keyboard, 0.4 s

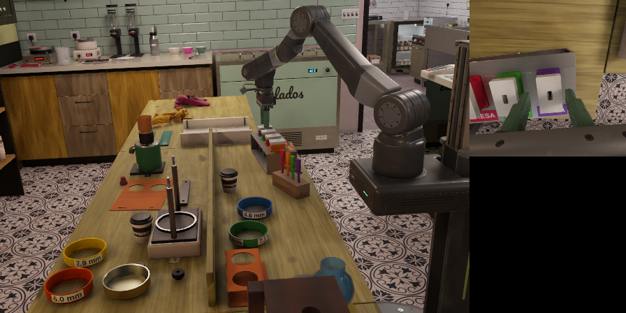R 104 524 1849, 0 100 0, -17 0 99, 47. Base. Camera 657, -1 34 94, 100 4 0

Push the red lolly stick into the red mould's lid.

> d7 r20 s57 e12 x21
